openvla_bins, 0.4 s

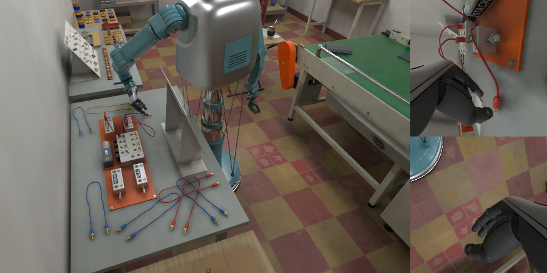R 381 -183 2000, 59 79 18, -38 7 92, 25, tips 15 27 124, 21 67 125, 4 67 126. L -354 -155 1595, 64 64 43, 4 -59 81, 14, tips 15 -27 125, 15 -67 125, 6 -43 74. Base. Camera 1795, 2 -75 -67

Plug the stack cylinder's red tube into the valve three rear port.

128 128 128 128 128 128 67 128 128 128 128 128 128 128 128 128 134 141 139 129 117 134 37 128 128 128 128 128 128 128 128 128 128 128 128
